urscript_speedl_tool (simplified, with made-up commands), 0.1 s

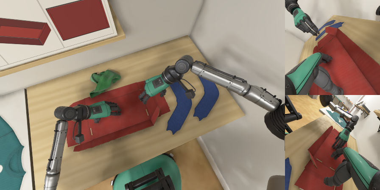R 50 574 221, 0 100 -1, -94 0 -33, 70, tips 15 4 124, 24 89 126, 6 89 125, -10 40 66, -21 38 59. L -172 661 151, 2 100 2, -93 3 -37, 96, tips 16 11 122, 21 -106 124, 4 -106 125, -13 -107 122, -28 -104 102. Base. Camera 676, 0 93 38, 100 0 0

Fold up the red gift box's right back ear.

right: speedl(in_tool([-0.065, -0.026, 0.000, 0.00, 0.00, 0.00]), a=5)
right: rq_move(68)
right: set_thumb([0.000, 0.000, 0.000])
right: set_index([0.000, 0.000, 0.000])
right: set_middle([0.000, 0.000, 0.000])
right: set_ring([0.000, 0.000, 0.000])
right: set_little([0.000, 0.000, 0.000])
left: speedl(in_tool([0.000, 0.000, 0.000, 0.00, 0.00, 0.00]), a=5)
left: rq_move(24)
left: set_thumb([0.000, 0.000, 0.000])
left: set_index([0.000, 0.000, 0.000])
left: set_middle([0.000, 0.000, 0.000])
left: set_ring([0.000, 0.000, 0.000])
left: set_little([0.000, 0.000, 0.000])
set_base([0.000, 0.000, 0.00])
